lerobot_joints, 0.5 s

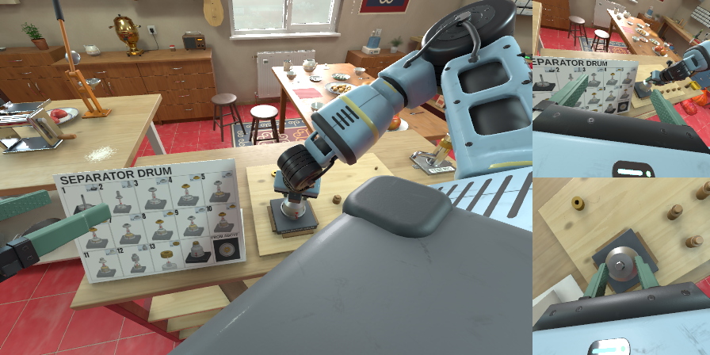R joints -36 128 25 133 -120 67 133, 388 -368 127, 28 -34 -90, -77 -63 0, 47. L joints 86 52 -56 138 64 -50 -141, 415 55 376, 49 -79 -38, -82 -57 12, 110. Torso joints 480. Base. Head -38 44. Camera 126 -51 586, 57 -44 -69, -62 -79 0
{"right_j1.pos": -36.1, "right_j2.pos": 127.6, "right_j3.pos": 25.0, "right_j4.pos": 132.7, "right_j5.pos": -119.9, "right_j6.pos": 66.7, "right_j7.pos": 132.9, "right_grip.pos": 43, "left_j1.pos": 86.4, "left_j2.pos": 51.7, "left_j3.pos": -55.7, "left_j4.pos": 137.9, "left_j5.pos": 64.4, "left_j6.pos": -50.2, "left_j7.pos": -141.2, "left_grip.pos": 100, "t1.pos": 480.0, "forward.pos": 0.0, "left.pos": 0.0, "turn_left.pos": 0.0, "pan.pos": -38.1, "tilt.pos": 43.9}

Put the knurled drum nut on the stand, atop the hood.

{"right_j1.pos": -33.5, "right_j2.pos": 126.7, "right_j3.pos": 24.8, "right_j4.pos": 132.9, "right_j5.pos": -117.5, "right_j6.pos": 66.8, "right_j7.pos": 130.0, "right_grip.pos": 49, "left_j1.pos": 86.5, "left_j2.pos": 51.7, "left_j3.pos": -55.7, "left_j4.pos": 137.9, "left_j5.pos": 64.4, "left_j6.pos": -50.3, "left_j7.pos": -141.1, "left_grip.pos": 100, "t1.pos": 480.0, "forward.pos": 0.1, "left.pos": 0.0, "turn_left.pos": 0.0, "pan.pos": -38.1, "tilt.pos": 43.9}
